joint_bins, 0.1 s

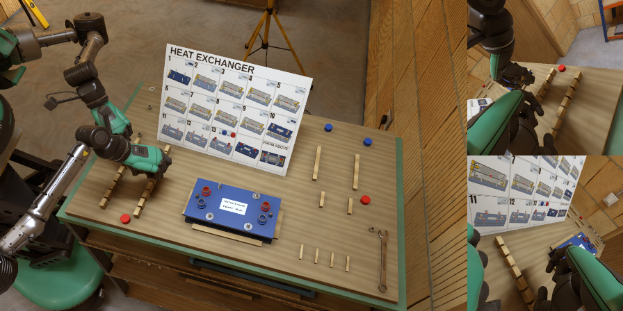R joints 91 39 -74 107 59 -80 52, 543 -59 100, -2 -1 -100, 97 26 -2, 14, tips 17 27 107, 17 68 108, 6 44 74, -10 40 66, -21 39 60. L joints 86 45 -69 126 69 -76 34, 425 22 101, -1 2 -100, -71 71 2, 19, tips 17 -23 107, 17 -71 108, 7 -43 74, -10 -41 66, -21 -39 60. Torso joints 218. Base. Camera 759 -575 907, 0 59 -81, 100 4 4

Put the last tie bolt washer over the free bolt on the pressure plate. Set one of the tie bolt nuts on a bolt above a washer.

128 128 128 128 128 128 128 37 128 128 128 128 128 128 128 128 128 128 128 128 128 128 128 128 128 128 128 128 128 128 51 128 128 128 128 128 128 128 128 128 128 128 128 128 128 128 128 134 145 120
